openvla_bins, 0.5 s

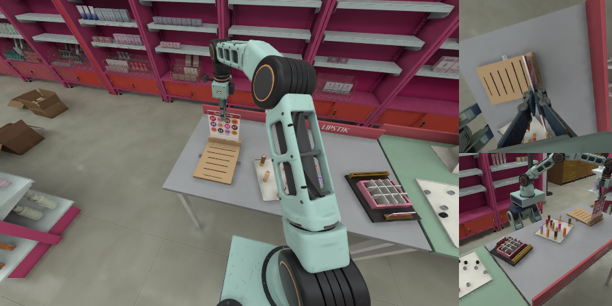R -29 -176 755, 0 64 77, 23 -75 62, 2. Base. Camera 672, 0 -64 -77

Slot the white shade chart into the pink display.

128 110 107 128 128 128 0 128 128 128
